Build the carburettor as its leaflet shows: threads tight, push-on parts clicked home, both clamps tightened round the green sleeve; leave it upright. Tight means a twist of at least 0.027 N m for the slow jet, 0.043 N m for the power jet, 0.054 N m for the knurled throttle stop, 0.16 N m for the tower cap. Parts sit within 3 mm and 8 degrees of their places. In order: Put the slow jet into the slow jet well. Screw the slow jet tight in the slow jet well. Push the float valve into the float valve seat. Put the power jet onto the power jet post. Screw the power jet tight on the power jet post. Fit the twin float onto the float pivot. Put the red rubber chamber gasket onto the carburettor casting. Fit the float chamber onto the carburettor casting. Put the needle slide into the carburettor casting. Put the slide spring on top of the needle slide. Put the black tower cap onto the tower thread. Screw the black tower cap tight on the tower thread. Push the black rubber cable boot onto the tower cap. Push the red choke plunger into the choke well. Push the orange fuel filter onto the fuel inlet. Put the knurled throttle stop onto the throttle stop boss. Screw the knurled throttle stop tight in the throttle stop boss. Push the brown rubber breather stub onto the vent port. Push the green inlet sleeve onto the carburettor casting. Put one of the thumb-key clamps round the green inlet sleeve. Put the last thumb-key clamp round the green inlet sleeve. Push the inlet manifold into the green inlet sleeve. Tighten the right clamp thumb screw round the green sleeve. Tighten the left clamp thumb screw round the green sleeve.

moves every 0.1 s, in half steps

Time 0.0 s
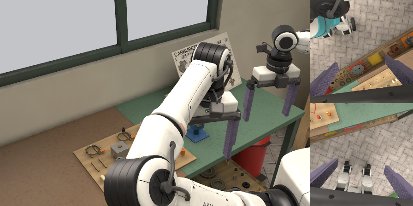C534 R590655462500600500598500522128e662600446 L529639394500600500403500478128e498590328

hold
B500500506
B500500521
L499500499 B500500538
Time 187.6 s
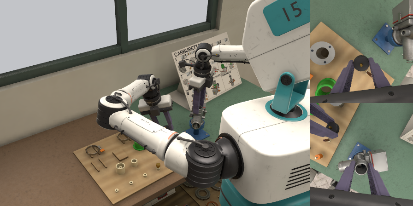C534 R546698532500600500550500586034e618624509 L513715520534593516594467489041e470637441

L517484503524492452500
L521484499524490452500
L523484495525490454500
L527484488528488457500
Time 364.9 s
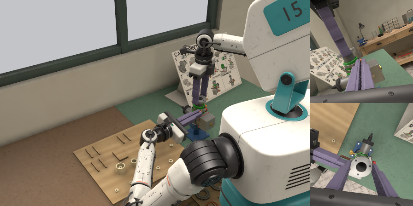C534 R546684531500600500557500582057e617623509 L547693521577499564560538429003e490705404

L504502496583502570500
L504502496583502570500
L504502496583502570500
L504502496585502571500
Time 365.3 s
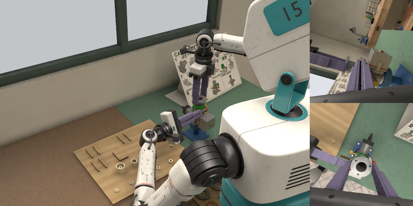C534 R546684531500600500557500582057e617623509 L546693521576499564523594474003e495708404

L504502496578502567500
L503502497547502541500
L501502499513502510500
L500502503474504478500
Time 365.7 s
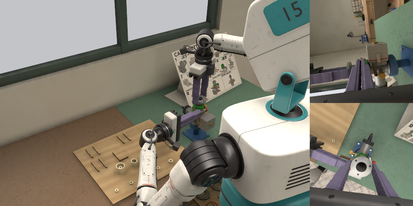C534 R546684531500600500557500582057e617623509 L546693521577499564502600499003e497709404

L499500504448504458510
L497500503461500468509
hold
hold
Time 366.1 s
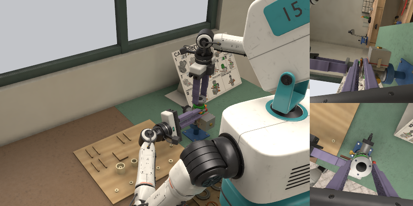C534 R546684531500600500557500582057e617623509 L546693522577500564520595477013e495708405

L497500500499500499500
L493500496487500490500
L489500491472500477500
L492500494448500458500
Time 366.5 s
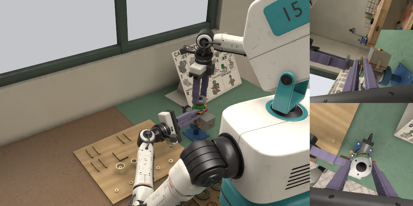C534 R546684531500600500557500582057e617623509 L544693521577500564532587462012e494707404

L497500497428502442500
L500500500421502435500
L500500500419500433500
L500500500418500432500
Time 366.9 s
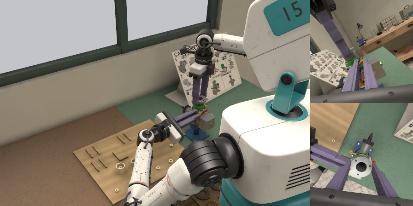C534 R546684531500600500557500582057e617623509 L544693520577500564561527426012e489704403

L500500500416500433500
L500500500418500435500
L500500500419500433500
L500500500418500432500
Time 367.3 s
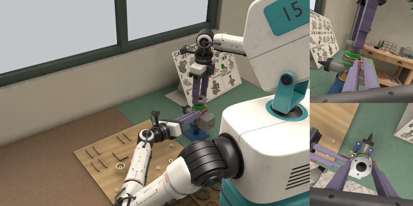C534 R546684531500600500557500582057e617623509 L544693520577500564554448434012e483700403

L499500501418500432500
L499500501419500433500
L500500500419500433500
L500500500416500433500
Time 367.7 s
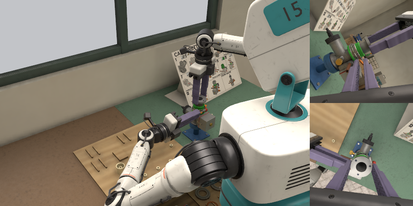C534 R546684531500600500557500582057e617623509 L544693520577500564513402484012e478695404

L501500501422502436500
L507500504442502451500
L511500509462500470488
L507500507482500487500
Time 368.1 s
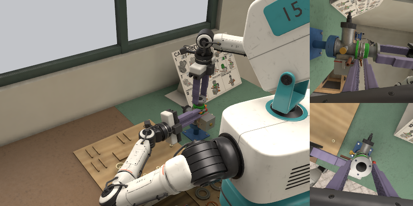C534 R546684531500600500557500582057e617623509 L546693522577499563481405523012e474691406

L503500503494500497500
hold
hold
hold
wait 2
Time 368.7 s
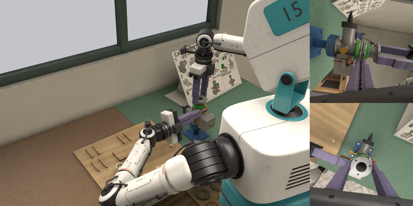C534 R546684531500600500557500582057e617623509 L546693522577500563481405524003e474691407

L504502496513500510500
L506502492529500525500
L506498494553500543500
L506498494574502559500
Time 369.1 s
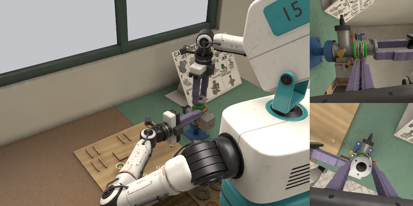C534 R546684531500600500557500582057e617623509 L546693521577500564494401508003e476693405

L506500494584502567500
L506502494585502568500
L506502494583502570500
L506502494583502570500
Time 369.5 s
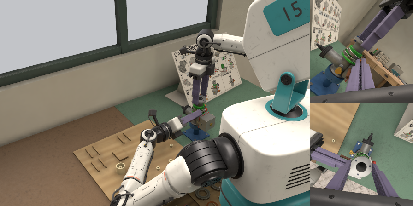C534 R546684531500600500557500582057e617623509 L546693521576500565547431445003e482699404

L507500496585504571500
L504502496585502571500
L504502496583502570500
L504502496583502570500
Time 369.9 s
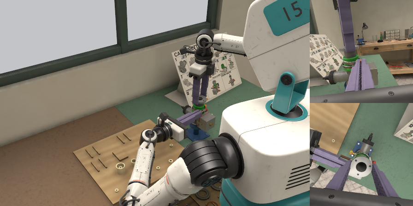C534 R546684531500600500557500582057e617623509 L546693521577500564564497424003e488703404

L504500496585502571500
L503500497585502571500
L503500497585502568500
L504502499585502568500
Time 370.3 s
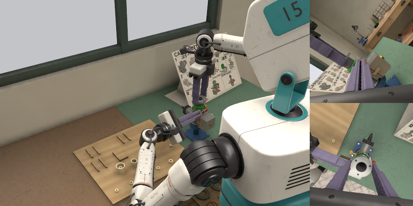C534 R546684531500600500557500582057e617623509 L546693521577500564540579453003e493707404

L504502499585500571500
L504500499578500567500
L501498501547502541500
L500500503513504510500
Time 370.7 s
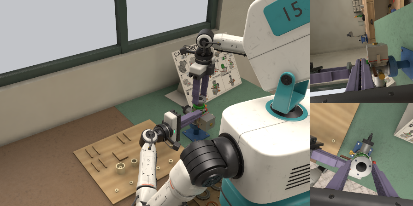C534 R546684531500600500557500582057e617623509 L546693521577500564499600501003e497708404

L499500504474502478500
L497500506448500458510
L497500503462500470509
L496500501486500488500
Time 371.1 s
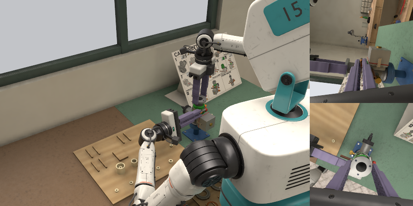C534 R546684532500600500557500582057e617623509 L546693522577500563519596477013e495707405

L499500501
L500500500499500499500
L494500494487500490500
L487500490474500478500
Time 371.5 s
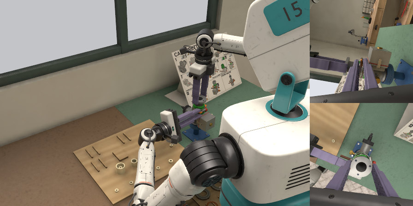C534 R546684532500600500557500582057e617623509 L545693521577500563523593472012e494707405

L490500493450500459500
L499500499428500442500
L500500500421500435500e484492498
L500500500419500433500
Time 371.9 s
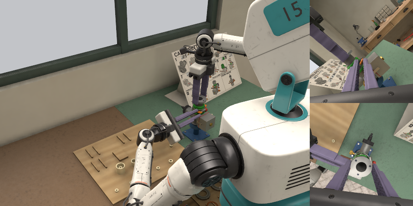C534 R546684532500600500557500582057e617623509 L544693521577500563553554435012e490705403

L500500500418500432500
L500500500418500432500
L500500500418500432500
L500500500416500433500
